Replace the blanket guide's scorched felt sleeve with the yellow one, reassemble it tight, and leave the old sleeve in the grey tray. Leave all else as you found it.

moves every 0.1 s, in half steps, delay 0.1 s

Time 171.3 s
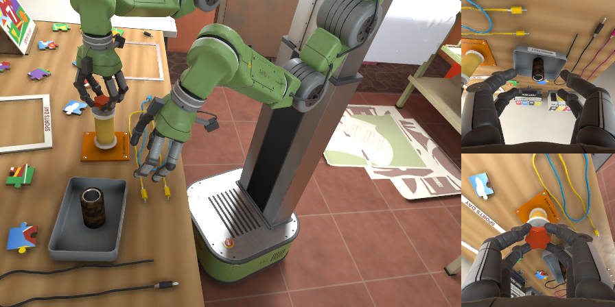C543 R447639425500600500586500448018t518483645i518517645m482517646r482483645e496585485 L481629373459591489526500404069t519543646i518458646m482458646r482543646e561606425

R498498501500614500500
R498498501500616500500
R497498503499616502500
R497498503499616502500
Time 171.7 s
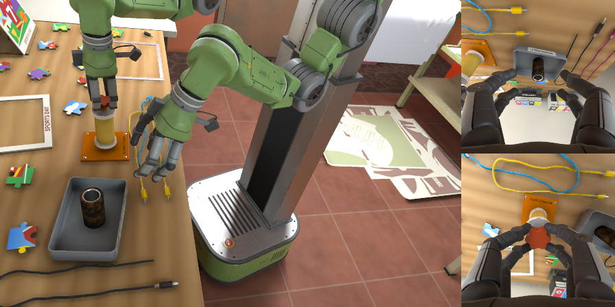C543 R447639425500600500510500401018t519483645i518517645m482517646r482483645e496587484 L481629373459591489526500404069t519543646i518458646m482458646r482543646e561606425

R499498504499614502500
R497498503498614499500
R497498503498616499500
R499498504500616500500
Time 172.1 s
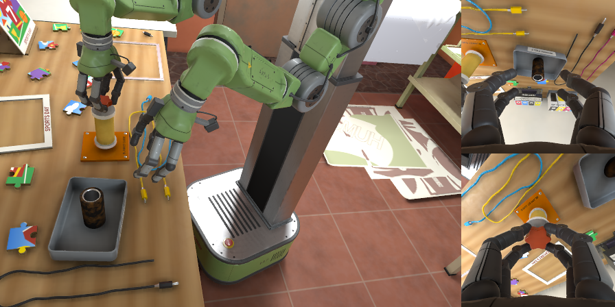C543 R447639425500600499442500418018t519483645i518517645m482517645r482483645e496589485 L481629373459591489526500404069t519543646i518458646m482458646r482543646e561606425

R499498504500614500500
R499498504500606500500
R499498504500570500500
hold
